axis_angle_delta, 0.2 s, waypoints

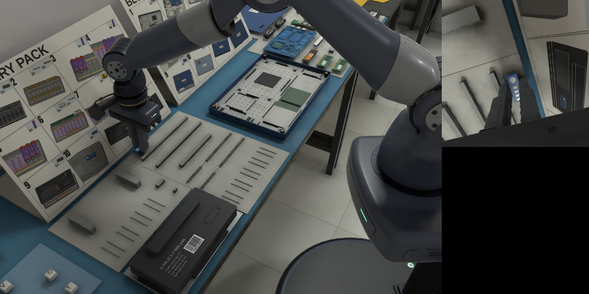R 632 -152 24, 0 0 -100, 83 -56 0, 13. Camera 464 591 687, -2 -74 -68, -100 4 -1

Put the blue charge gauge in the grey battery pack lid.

position: -0.8 1.3 3.5; rotation: 0.02 -0.99 -0.14 0.1; gripper: 0.0
